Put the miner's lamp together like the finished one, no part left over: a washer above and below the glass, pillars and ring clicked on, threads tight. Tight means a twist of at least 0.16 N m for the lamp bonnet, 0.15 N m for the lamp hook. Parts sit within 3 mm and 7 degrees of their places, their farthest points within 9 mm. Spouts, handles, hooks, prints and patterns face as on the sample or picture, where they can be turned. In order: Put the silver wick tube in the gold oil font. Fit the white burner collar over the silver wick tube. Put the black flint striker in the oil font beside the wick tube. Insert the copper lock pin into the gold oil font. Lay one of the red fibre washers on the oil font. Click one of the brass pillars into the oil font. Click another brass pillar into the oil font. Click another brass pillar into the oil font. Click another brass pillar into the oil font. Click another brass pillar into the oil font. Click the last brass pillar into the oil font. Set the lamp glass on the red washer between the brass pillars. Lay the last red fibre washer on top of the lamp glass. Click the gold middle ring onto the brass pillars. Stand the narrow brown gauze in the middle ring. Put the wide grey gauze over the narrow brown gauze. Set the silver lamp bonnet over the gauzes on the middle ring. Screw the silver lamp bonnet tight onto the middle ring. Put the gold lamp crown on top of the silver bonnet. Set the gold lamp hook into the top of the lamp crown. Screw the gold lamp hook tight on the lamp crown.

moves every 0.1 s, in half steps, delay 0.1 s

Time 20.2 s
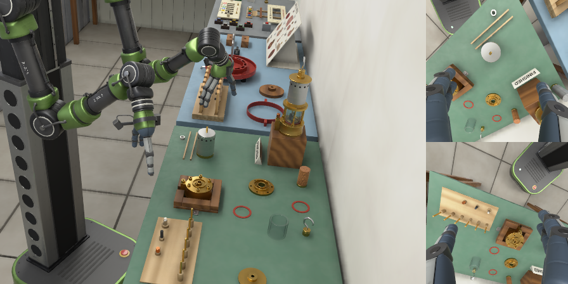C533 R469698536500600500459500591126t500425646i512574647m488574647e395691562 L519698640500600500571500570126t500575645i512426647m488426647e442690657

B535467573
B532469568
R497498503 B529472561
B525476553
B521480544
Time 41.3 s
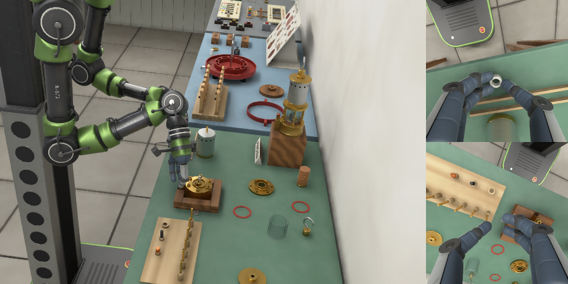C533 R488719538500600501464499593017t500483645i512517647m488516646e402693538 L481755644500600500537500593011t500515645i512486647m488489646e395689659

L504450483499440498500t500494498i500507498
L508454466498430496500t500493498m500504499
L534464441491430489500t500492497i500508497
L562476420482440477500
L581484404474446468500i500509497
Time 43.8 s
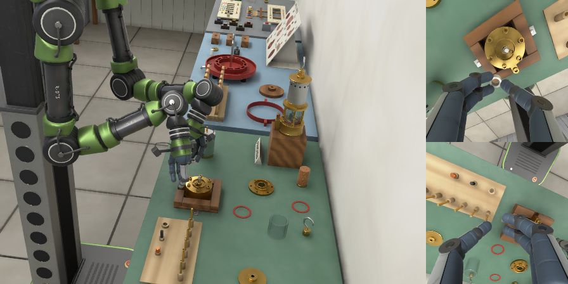C533 R488719538500600501464499593017t500483645i512517647m488516646e402693538 L497729581501600500438501421010t500514645i512485646m488489646e436691640

L536490446500414500500
L527508461500420500500
L515524474499430498500
L505534491499448498500
L499536498499466498500
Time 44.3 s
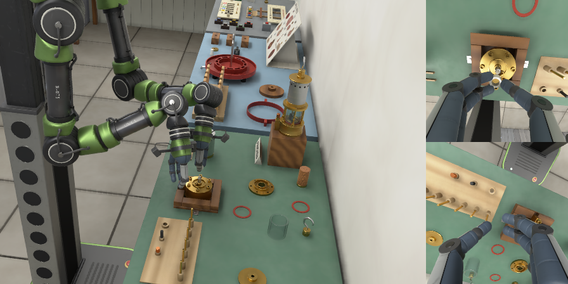C533 R488719538500600501464499593017t500483645i512517647m488516646e402693538 L504729571499600501494501400010t500514645i512485646m488489646e437691637

L499526503499482498500
L499514503499492498500
hold
hold
hold
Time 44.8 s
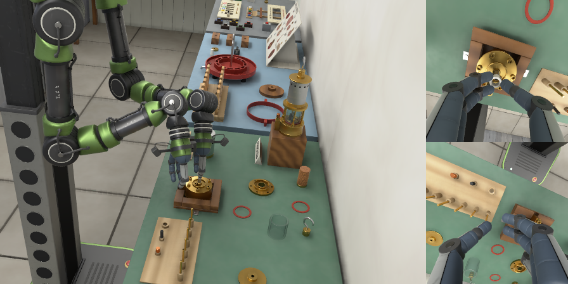C533 R488719538500600501464499593017t500483645i512517647m488516646e402693538 L504734571499600501510501401010t500514645i512485646m488489646e434691639

L496500500501500497500
L496502500501500493500
L493506499502500490500
L495510498
L496512500502500495500
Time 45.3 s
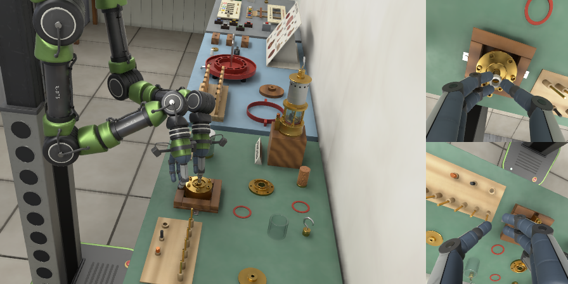C533 R488719538500600501464499593017t500483645i512517647m488516646e402693538 L504735571504600502510501401010t500514645i512485646m488489646e432692640

L498514501
L498514501
L498514501
L498512501
L498512501
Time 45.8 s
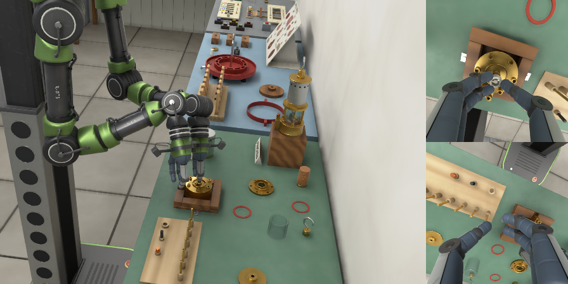C533 R488719538500600501464499593017t500483645i512517647m488516646e402693538 L504738571504600502510502401010t500514645i512485646m488489646e432692640

L498512501
L498514501
L499512503
L499510503
L498506501
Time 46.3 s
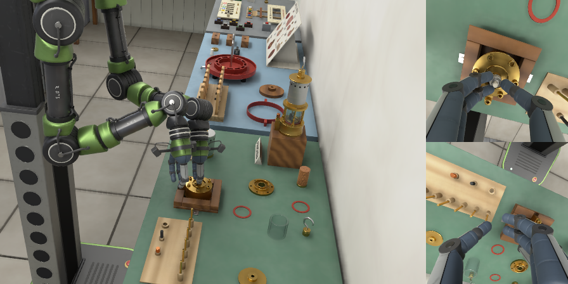C533 R488719538500600501464499593017t500483645i512517647m488516646e402693538 L504741571505600502510502401010t500514645i512485646m488489646e432692640

L498504501
hold
hold
L498496501t500494498i500509497m500502500
L498494501t500497499i500504499m500501500
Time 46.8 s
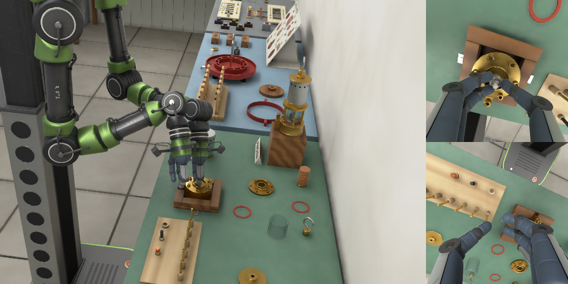C533 R488719538500600501464499593017t500483645i512517647m488516646e402693538 L504742571505600502510502401010t500514645i512485646m488489646e432692640

L498494501t500501500i500499500m500499500
Lt500502500i500498500m500498500
Lt500503500i500497500m500497500
Lt500503500i500497500m500496500
hold
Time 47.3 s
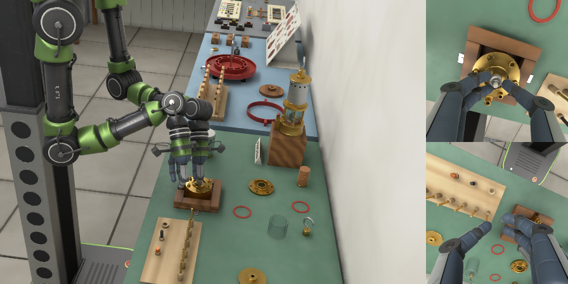C533 R488719538500600501464499593017t500483645i512517647m488516646e402693538 L504741571505600502510502401016t500518645i512482647m488486646e432692640

Lt500502500i500499500m500496500
R497500499t500499500i500501500m500501500 L498496501
R494510490500506500500 L498482501t500501500m500497500
R487522475500514500500 L498464501
R478538457502528499500 L498438501
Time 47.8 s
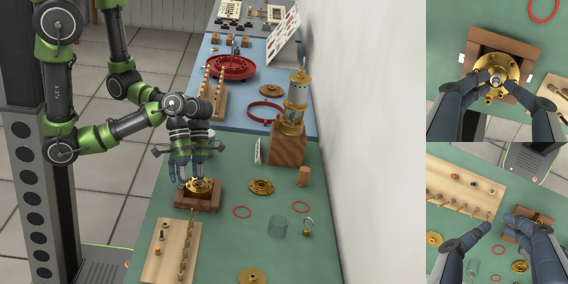C533 R488720537500600501465499594018t500482645i512517647m488517647e402693538 L504739571505600502510502401021t500520645i512481647m488482646e432692640

R470554439503538501500 L502424506499500503500
R463570422503546501500 L529422523
R460580413503552501500 L557436544499500503500
R464582424503552501500 L583454561499500503500
R474578442500546500500 L596472571
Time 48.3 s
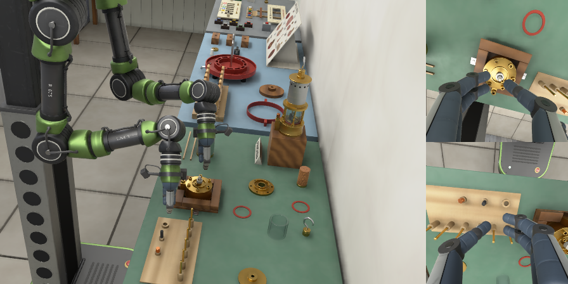C533 R481736520500600504500496600019t500482645i512518647m488517647e395692541 L512724576503600501510501401022t500520645i512481647m488481646e438691638

R484566467500532500500 L602482575499500503500
R492550486498520501500 L603484577499500503500
R495528498500510500500 L601484577499500503500
R496512502 L599484576
L592486570
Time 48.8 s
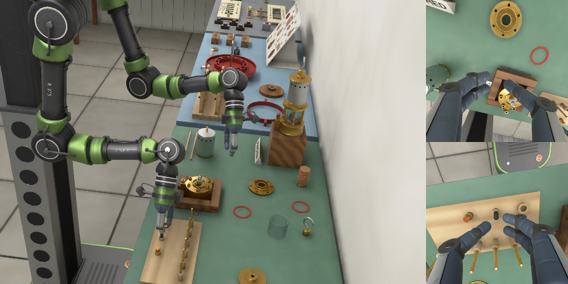C533 R479746516500600504516496599019t500482645i512518647m488517647e396692541 L534721592501600500510500401022t500520645i512481647m488481646e453686638

L582486562500500500500
L563490548
L544492534498500501500
L523494519
L508496510500500500500
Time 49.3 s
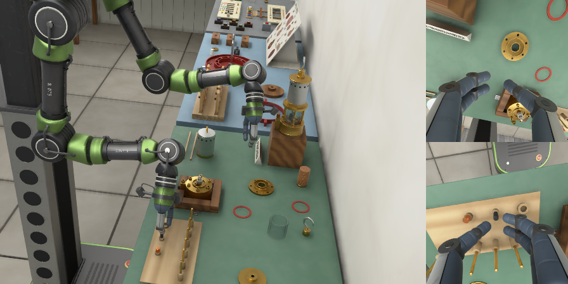C533 R479746516500600504516496599019t500482645i512518647m488517647e395692541 L547719602500600499510499401022t500520645i512481647m488481646e463682639

hold
hold
hold
R500512500497500499500 Lt500505500i500496499m500496500
R502522499 Lt500513500i500487499m500487500
R500532500 Lt500520500i500479500m500480500
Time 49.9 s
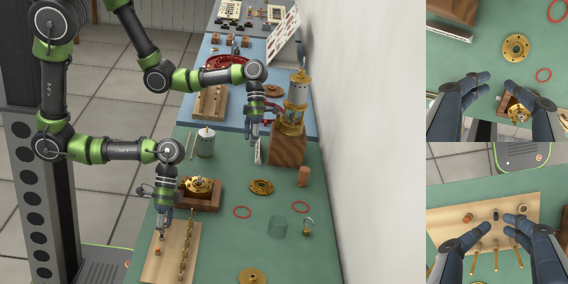C533 R479747516500600503516497599019t500482645i512518647m488517647e395692541 L548719602500600500510500401026t500522645i512479646m488479646e464681639

R499532498 Lt500522500i500478500m500478500
R497522499 Lt500515500
Li500492500
R498502501
hold
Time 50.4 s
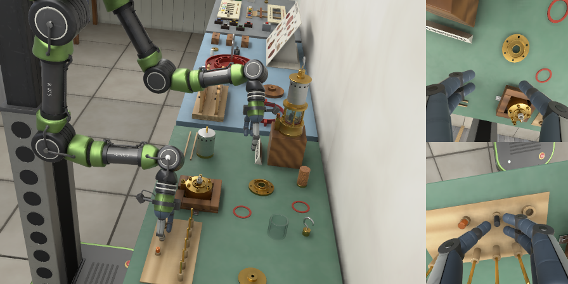C533 R479752516500600503516497599019t500482645i512518647m488517647e396692541 L548719602500600500510500401074t500546645i512455647m488455646e464681639

hold
Rt500504500i500495500m500496500
Rt500505500m500495500
Ri500494500m500495500
Rt500505500i500494500m500495500
Rt500505500i500494500m500495500
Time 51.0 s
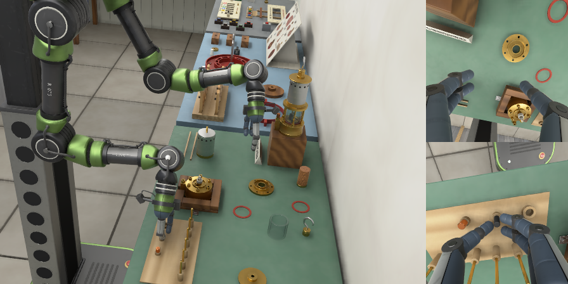C533 R479752516500600503516497599009t500486645i512512647m488512647e396692541 L548719602500600500510500401074t500546645i512455647m488455646e464681639

Rt500505500i500494500m500495500
Rt500499500i500499499m500495500
Rt500501500i500497499m500499500
Rt500505498i500495498m500498499
hold
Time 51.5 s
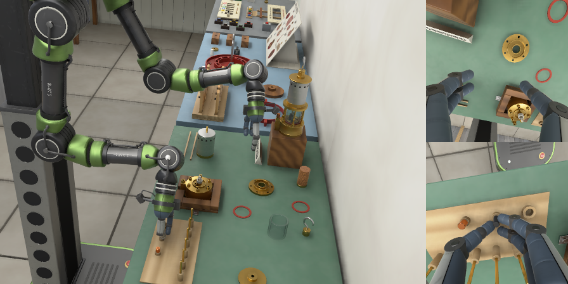C533 R479752516500600503516497599003t500489646i512509647m488507647e396692541 L548719602500600500510500401074t500546645i512455647m488455646e464681639

R498496501t500506498i500494498
R498482501500504500500t500504498m500499499
R498466501500510500500
R498450501500526500500
R504442498499544498500
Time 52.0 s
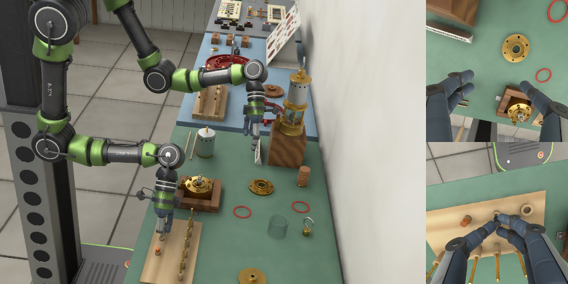C533 R479748516501600503522497598000t500491645i512510648m488505645e396692541 L548719602500600500510500401074t500546645i512455647m488455646e464681639

R528434495499558487500
R557432492498562475500
R590440498499560461500
R612450508502558452500
R623466531510560446500
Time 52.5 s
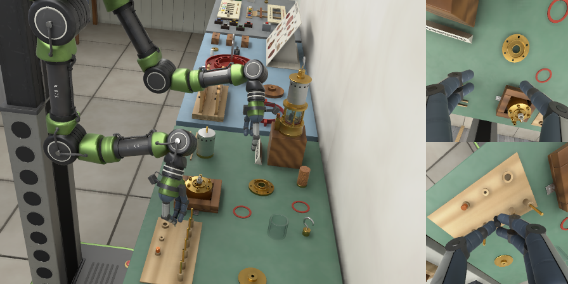C533 R493735515521598499559488580000t500491645i512510648m488505645e407693540 L548719602500600500510500401074t500546645i512455647m488455646e464681639

R624476553523566445500
R610482572536576451500
R594486582547582457500
R572488589552586470500
R553488593557588481500
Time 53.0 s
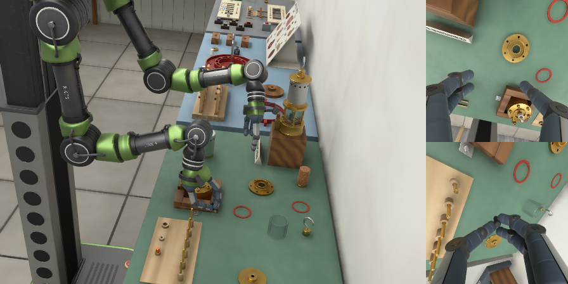C533 R517731530553585499581450530000t500491645i512510648m488505645e417693539 L548719602500600500510500401074t500546645i512455647m488455646e464682639

R532488593559590491500
R515490593560590499500
R498492594561590512500
R481492595561588522500
R458492593556584535500
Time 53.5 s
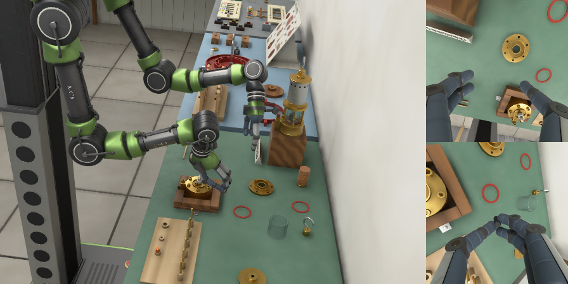C533 R521729549551586499575455452000t500491645i512510648m488505645e421692540 L548719602500600500510500401074t500546645i512455647m488455646e464682639

R442492589547580546500
R429490579532572552500
R424492568520564554500
R420498552508558551500t500503499i500493497
R424506536498556546500
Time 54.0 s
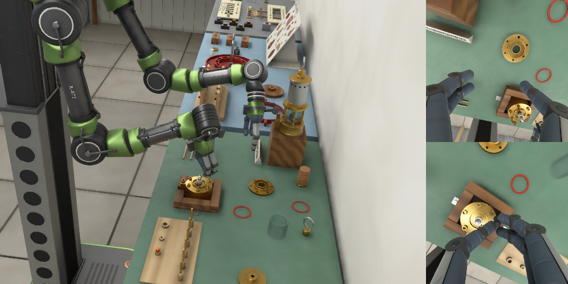C533 R508727565521598501550490414000t500491645i512510648m488505645e422692541 L548719602500600500510500401074t500546645i512455647m488455646e464682639

R445522523496556532500
R471534514499556518500 L497498499
R490540506500544506500
R496536502500530500500
hold
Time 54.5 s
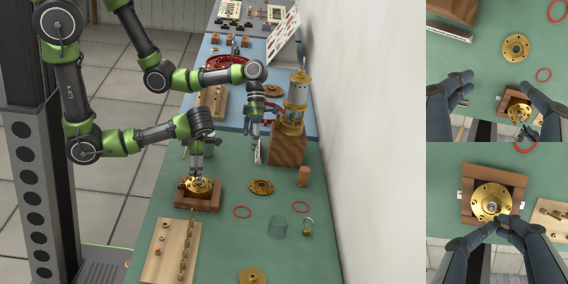C533 R499733569501600496515496401000t500490645i512509647m488505645e417693541 L548719602500600500510500401074t500546645i512455647m488455646e464682639

R500510500501506497500
R498502501
hold
R497498499500500500500
hold
R499502503493500499500
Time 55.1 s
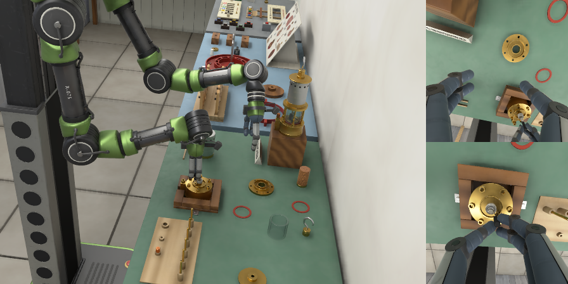C533 R499735569502600496510496401000t500490645i512509647m488505645e415693541 L548719602500600500510500401074t500546645i512455647m488455646e464681639

R500508504487500495500
R500510504487500495500
R499512503
R498512501
R498514501
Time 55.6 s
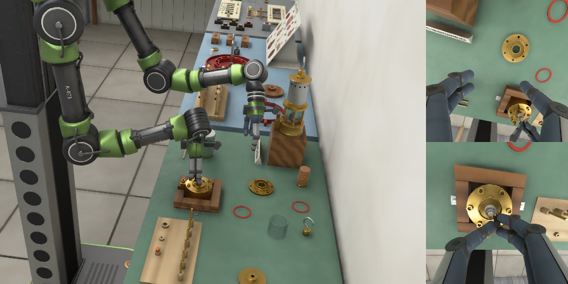C533 R500737569504599489510489401000t500490645i512509647m488505645e415693541 L548719602500600500510500401074t500546645i512455647m488455646e464681639

R497512499
R499508498
hold
R498500501
hold
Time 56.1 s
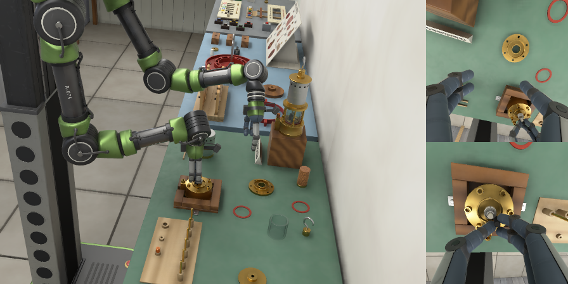C533 R500739569504599489510489401000t500490645i512509647m488505645e415693541 L548719602500600500510500401074t500546645i512455647m488455646e464681639

hold
hold
R498496501t500502500i500494498
R498494501t500501500i500498499
Rt500499500i500501500m500501500
